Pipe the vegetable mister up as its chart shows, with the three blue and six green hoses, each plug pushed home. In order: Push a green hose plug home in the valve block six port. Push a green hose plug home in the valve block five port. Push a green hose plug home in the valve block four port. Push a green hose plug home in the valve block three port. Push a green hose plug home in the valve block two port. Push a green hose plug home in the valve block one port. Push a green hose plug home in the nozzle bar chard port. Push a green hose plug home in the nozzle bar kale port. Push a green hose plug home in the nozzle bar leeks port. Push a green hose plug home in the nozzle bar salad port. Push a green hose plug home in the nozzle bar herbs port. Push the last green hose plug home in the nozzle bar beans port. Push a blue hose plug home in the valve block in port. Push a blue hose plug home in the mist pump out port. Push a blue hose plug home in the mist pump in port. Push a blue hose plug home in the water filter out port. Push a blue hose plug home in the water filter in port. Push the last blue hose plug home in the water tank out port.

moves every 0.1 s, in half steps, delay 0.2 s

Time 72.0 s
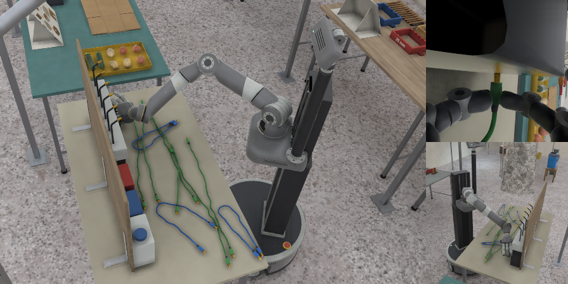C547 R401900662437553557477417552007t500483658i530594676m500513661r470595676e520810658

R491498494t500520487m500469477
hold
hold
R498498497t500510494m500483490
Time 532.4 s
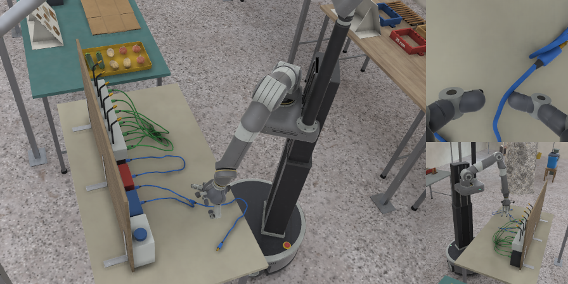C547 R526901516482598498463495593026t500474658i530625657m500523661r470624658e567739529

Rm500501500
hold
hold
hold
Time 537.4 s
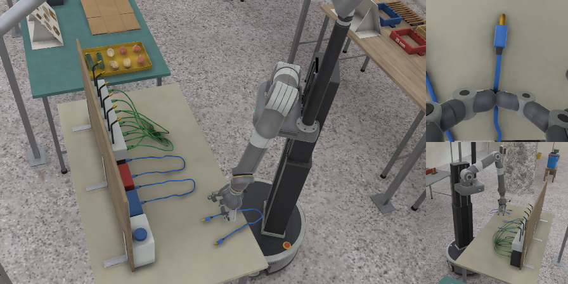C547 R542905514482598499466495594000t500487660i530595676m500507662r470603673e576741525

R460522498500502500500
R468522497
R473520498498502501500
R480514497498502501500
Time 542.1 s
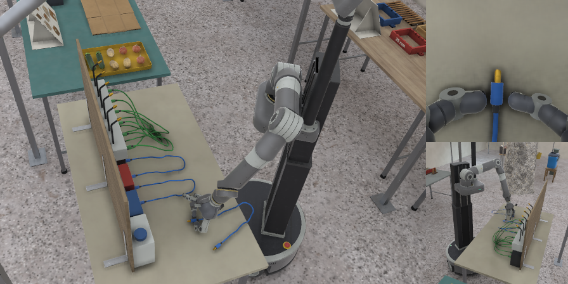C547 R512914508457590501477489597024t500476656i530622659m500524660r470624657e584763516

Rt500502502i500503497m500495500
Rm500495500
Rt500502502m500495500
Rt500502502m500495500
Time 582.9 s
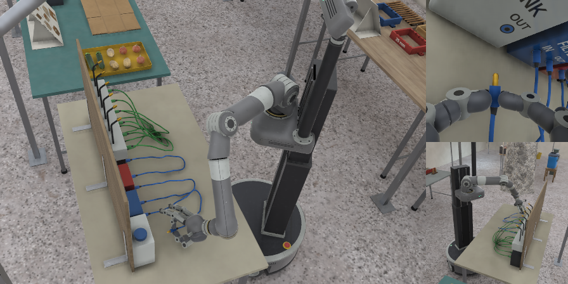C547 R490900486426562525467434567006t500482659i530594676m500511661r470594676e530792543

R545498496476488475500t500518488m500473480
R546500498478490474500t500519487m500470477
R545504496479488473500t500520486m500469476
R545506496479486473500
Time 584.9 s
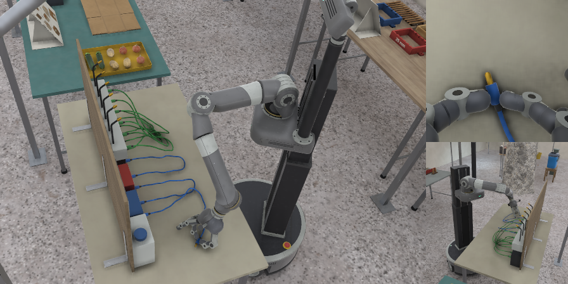C547 R516912482462591481432486572011t500480659i530593677m500514662r470596676e510801574

Rt500496499i500522486r500526483
Rt500501499i500517488r500519486
Ri500511491r500511491
Rt500502500i500507494
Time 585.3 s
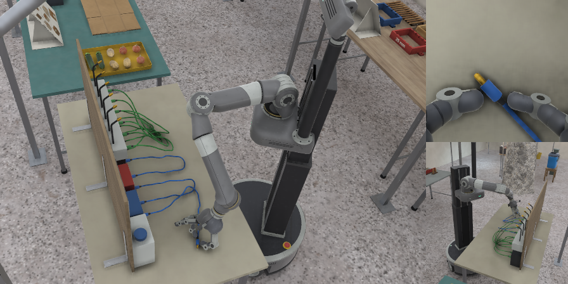C547 R516913483462591481432487572028t500472658i530612667m500523661r470613666e509801575

Ri500504497r500501499
Rr500501499
hold
hold
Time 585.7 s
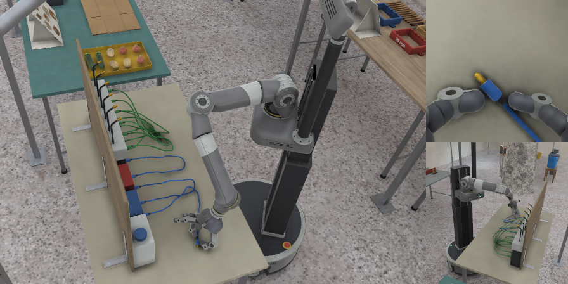C547 R516913482463591480432488573027t500474658i530624657m500524661r470624658e509801576

hold
hold
R501496502
R505488504
R512476509
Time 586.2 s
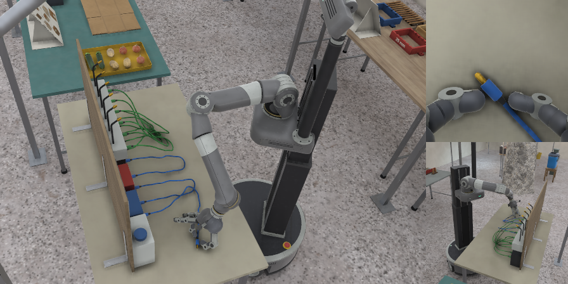C547 R516912482463591480432488573027t500474658i530624657m500524661r470624657e509801576

R521456514
R528442517
R524450515
R517468509
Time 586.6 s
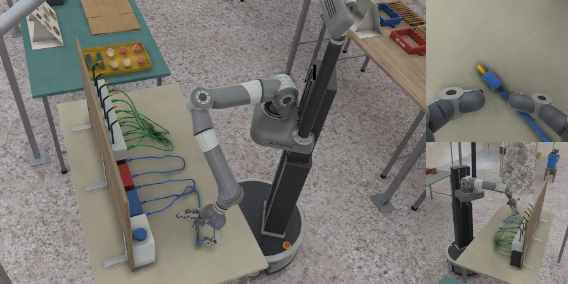C547 R520903485463590480432488573027t500474658i530624657m500524661r470624657e509794578

R508484504
hold
hold
hold
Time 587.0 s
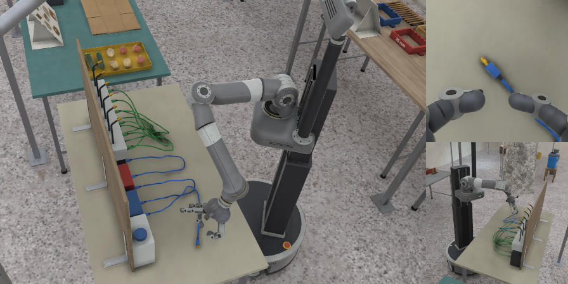C547 R522899486463591480432488573027t500474658i530624657m500524661r470624657e509791579

R500500500500496500500
R498500501500490500500
R495500504500480500500
R492500506498474501500
R490500507498470501500
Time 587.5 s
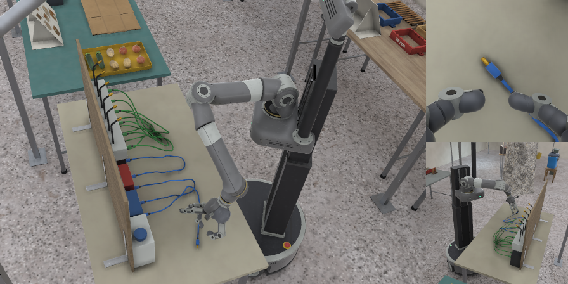C547 R522899486463591479430488570027t500474658i530624657m500524661r470624657e509791580

R492500506498466501500
R491500504497466500500
R489502506497468500500
R490502507497466500500
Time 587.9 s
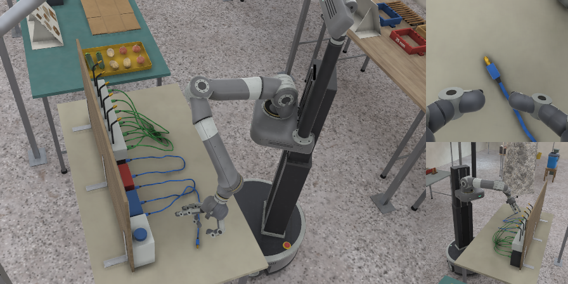C547 R521899487468590470416487552027t500474658i530624657m500524661r470624657e507789587

R492500506497466500500
R490500507497468500500
R489500506497468500500
R491500504497468500500
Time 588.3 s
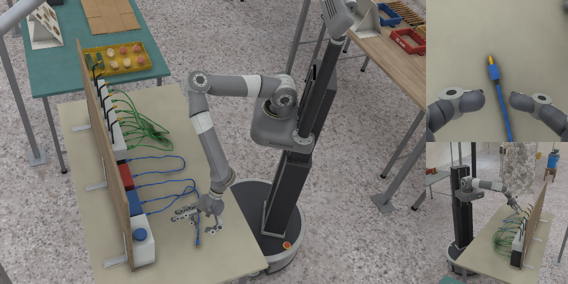C547 R519899488478589461404488526027t500474658i530624657m500524661r470624657e505788597

R491500504497470500500
R495500504499478498500
R495500504499488498500
R498500501500494500500
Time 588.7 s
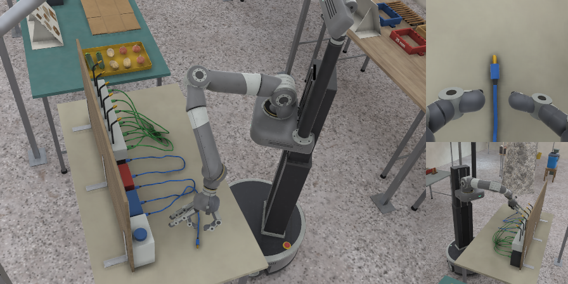C547 R517900489487589456401488505027t500474658i530624657m500524661r470624657e505787602

hold
hold
hold
R500510493
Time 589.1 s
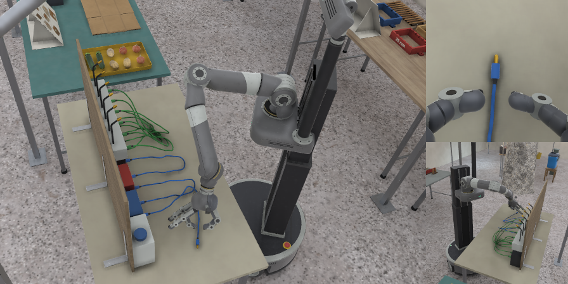C547 R517900489490589455401488499027t500474658i530624657m500524661r470624657e505786603

R498522484
R498536474500502500500
R495542471
R496542475
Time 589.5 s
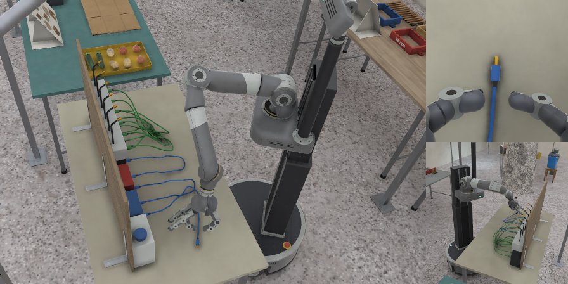C547 R517902488490589455401488499027t500474658i530624657m500524661r470624657e505789601

R497536482
R498528491
R498522497
R500516500
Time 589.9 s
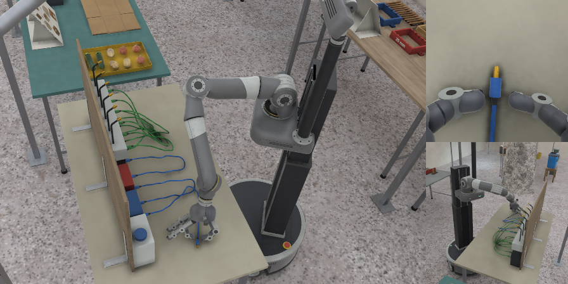C547 R516911482490589455401488500027t500474658i530624657m500524661r470624657e505796595

R500510500
R498510501
Rt500503502m500494500
hold
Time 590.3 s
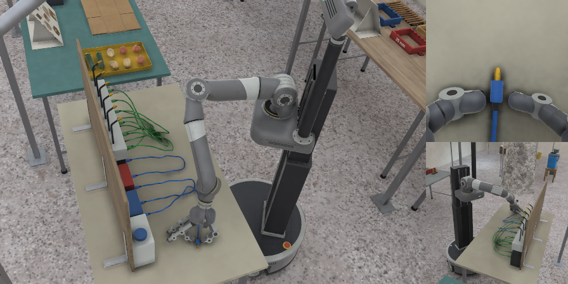C547 R516914482490589455401488500025t500475656i530624657m500524661r470624657e505799594

Rm500494499
Rt500502502m500494500
Rt500502502m500494500
Rm500495500
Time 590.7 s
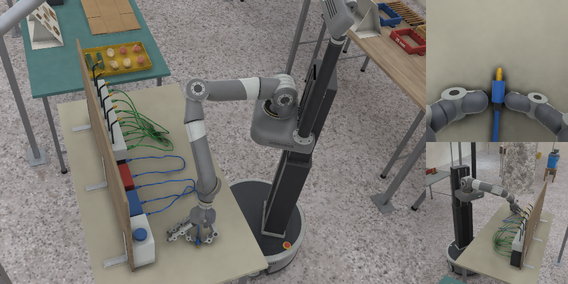C547 R516914482490589455401489500017t500478656i530624657m500518660r470624657e505799594

Rt500503501
Rt500503501
Rt500502500i500499501m500494497r500499501
Rt500508496i500495504m500482489r500495505
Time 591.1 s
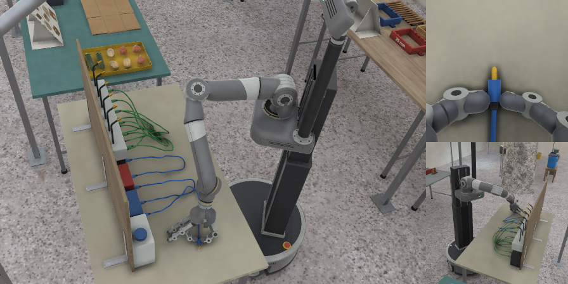C547 R516914482490589455401489500010t500480657i530624657m500513661r470624657e505799594

Rt500514492i500493506m500473481r500493506
Rt500516491i500492506m500472480r500493506
Rt500517491i500492506r500492506
Ri500492506m500473482r500492506
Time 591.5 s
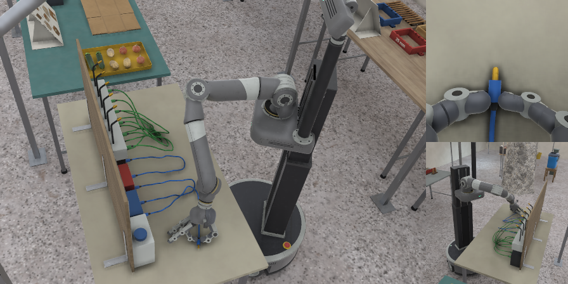C547 R516914482490589455401489500008t500480656i530620661m500511660r470621660e505799594

Rt500515492i500492505m500475483r500492506
Rt500514493i500492505m500477485r500492505
Rt500512494i500492505m500479487r500492505
Rt500511495i500492505m500481488r500492505
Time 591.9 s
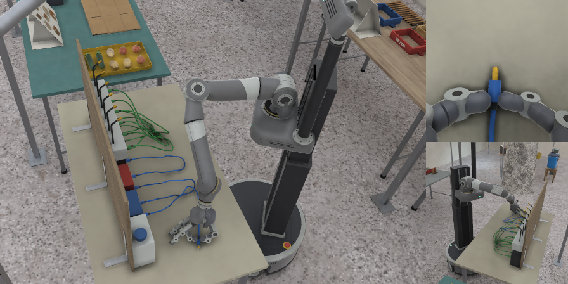C547 R516914482490589455401488500007t500480657i530611668m500511660r470615665e505799594

Rt500510495i500492505m500483489r500492505
Rt500509496i500494503m500484490r500492505
Ri500497501m500485491
Rr500492505
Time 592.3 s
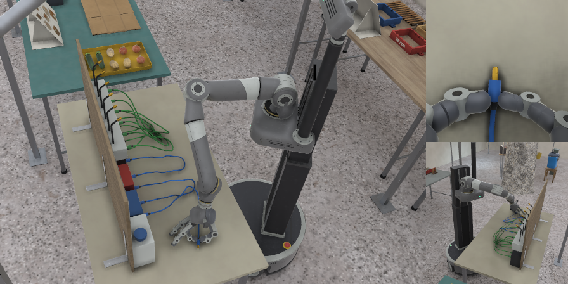C547 R516914482489589455401487500007t500480657i530601674m500511660r470613666e505799594

Rt500508496i500498501r500492505
Rt500513494i500499500m500479486
Rt500518490m500472479r500492505
Ri500499500m500471478
Rt500520489m500470478
hold
Ri500499501
hold
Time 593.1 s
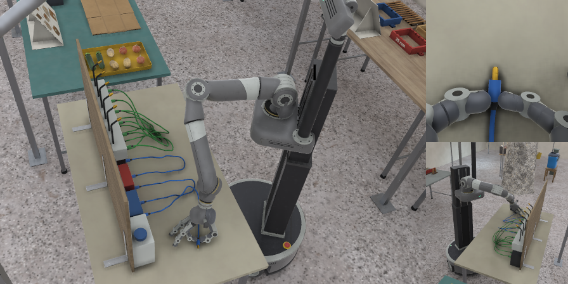C547 R516914482489589455401487500007t500481657i530596676m500511660r470612667e505799593

hold
R498504501
R498494501
R500478500496502498500
R500460500490502497500m500469476r500492505
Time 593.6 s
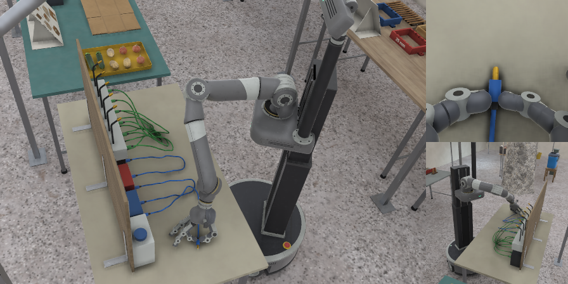C547 R515913482488589455401487500007t500481658i530595676m500512661r470610668e505798594

R497452502490506500500t500517489i500499500m500470478r500492505
R488456504490514503500t500514491i500497501m500475483r500491504
R488470501491516504500t500511493i500495502m500480487r500491504
R496486501t500510495i500497501m500482489
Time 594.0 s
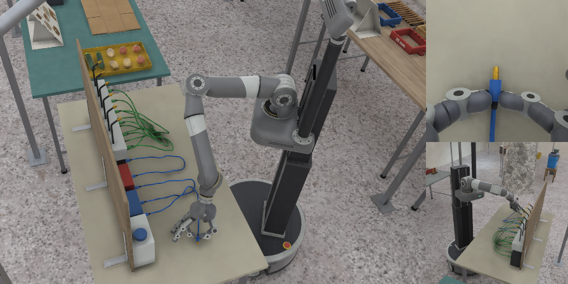C547 R515905482486586451401487505007t500481658i530594677m500512661r470601674e504796598

R500496500498502501500t500509495i500499500r500496502
Ri500502499m500484490r500498501
Ri500503499r500499500
R496496501498508501500r500501499
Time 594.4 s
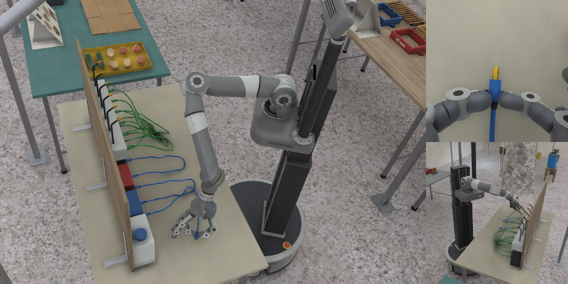C547 R513902482482584449402485511007t500481658i530591678m500511661r470593677e504796601

R487490503496522505500
R480486503496532511500
R477488503497536512500t500510494i500501499m500482489r500501500
R480492503497536512500t500512493m500479487r500501500
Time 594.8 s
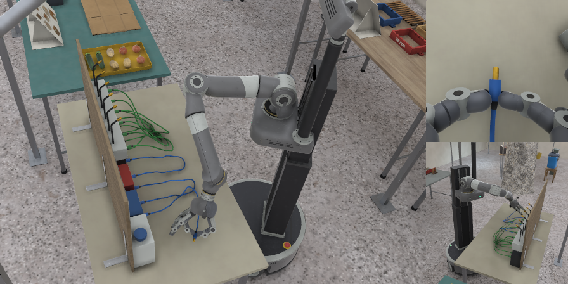C547 R511901482474583450404483522007t500481658i530593677m500511661r470593677e504797601

R480496503497536512500t500514491m500477484
R478500504499536511500t500516490m500474482
R478500504500536513500t500517489m500471479e511494441
R480500503501534514500t500519487m500469476e517482429
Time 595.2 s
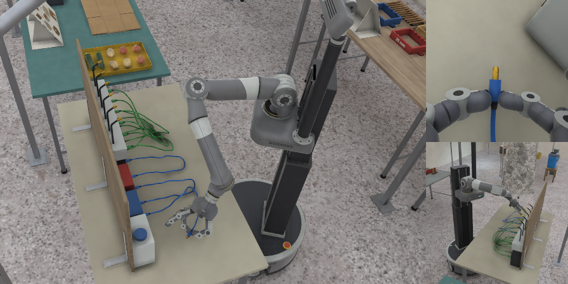C547 R506899483455578457415477547007t500481658i530594676m500511661r470594676e504798595

R478500501503534513500e520478427
R477500503503536513500e523484427
R477496503503536513500
R478496504504534512500
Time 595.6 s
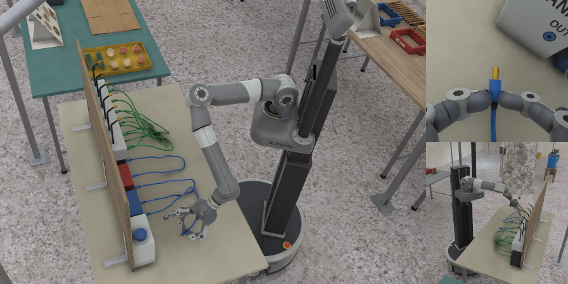C547 R500899484439574472432470567007t500481658i530594676m500511661r470594676e507796582

R478494504506534511500
R477494503509534511500
R474496499513530510500
R470500497519522508500
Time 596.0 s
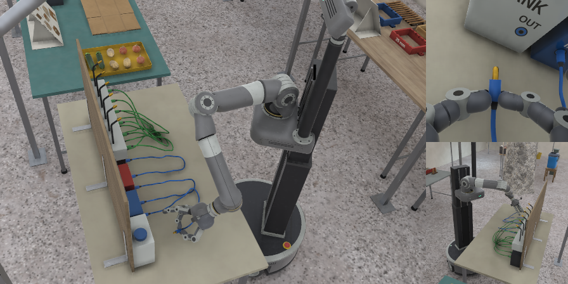C547 R494898486427568494457461582007t500481658i530594676m500511661r470594676e514795566

R462504496526514508500e540496437
R457504493532510506500e548496431
R456504491536508505500e552508430
R456508491536506505500e556518432
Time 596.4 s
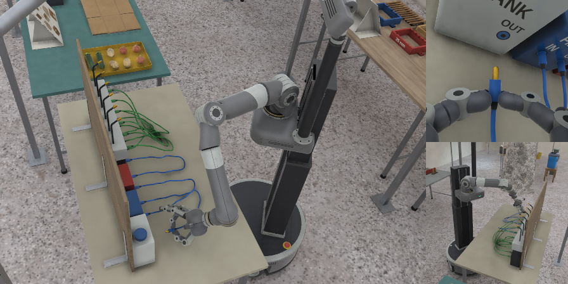C547 R487898486424563513469447579007t500481658i530594676m500511661r470594676e520796556

R456508491534506504500
R464506492526506505500
R475506497520504503500
R484502499511500501500
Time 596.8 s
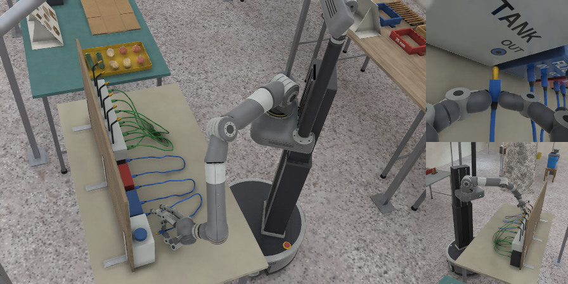C547 R478900484423555533476427564007t500481658i530594676m500511661r470594676e532800541

R494500499504500502500
Rt500518488i500499501m500471479
Rt500515491i500496502m500475484r500496501
Rt500512493i500493503m500480488r500493502
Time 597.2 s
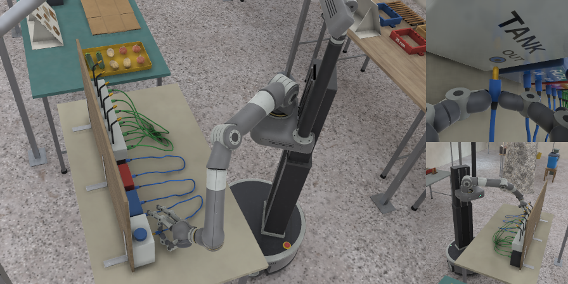C547 R475900484423551538477422559007t500481658i530594676m500511661r470594676e536805536

R497500502502502499500t500509494i500496501m500484490r500496502
R490502507502506496500i500501500r500501500
R488502507501506494500i500504499r500504499
R487500503
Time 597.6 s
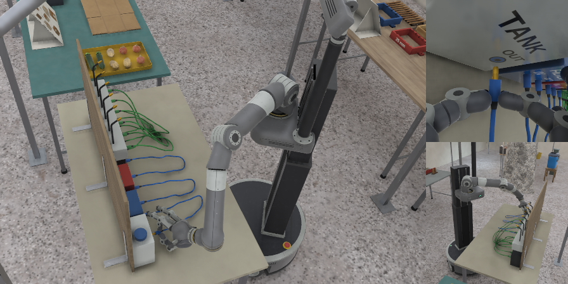C547 R474900484424551539478422558007t500481658i530589678m500511661r470590678e537806536

R489500499
R492500496i500501499r500502499
R493500498
R493500498
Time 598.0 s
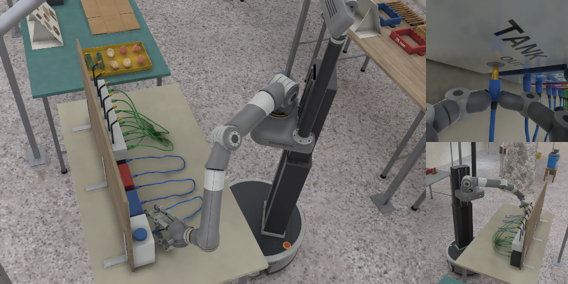C547 R472901484426553541477422559007t500481658i530593677m500511661r470593677e537807536

R495498496
R496496495496500498500
R498496494493500498500t500511494i500501500m500483490
R498494494493500498500t500513492m500480487
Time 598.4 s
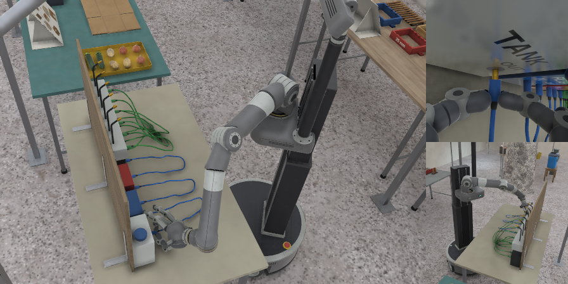C547 R471901484426553541477423559007t500481658i530594676m500511661r470594676e537808536

R498494494493500498500t500514491m500477485
R498494494493500498500t500516490m500475482
R496494495t500518489m500472480
R494496495t500520487m500470477
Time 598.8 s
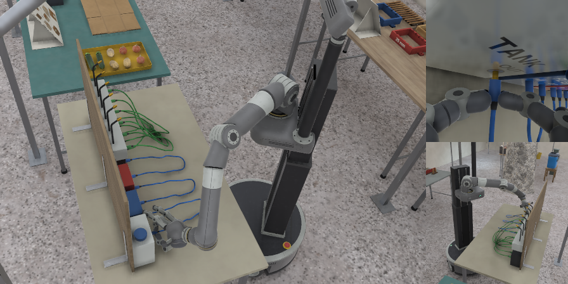C547 R470900483427556538476426563007t500481658i530595676m500511661r470594676e535807537

R491496494
R488498494
R489498496
hold
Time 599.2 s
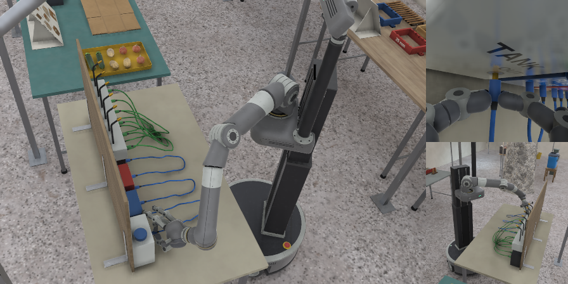C547 R470900482427557538476427564007t500481658i530595676m500511661r470594676e535806538

hold
R496498498t500515491m500476484
R499498498t500505497m500491495
Rt500499500i500499500m500501500
R500498500500498500500t500498500i500501500m500502500
R496500501496490508500t500496500i500501500m500504500
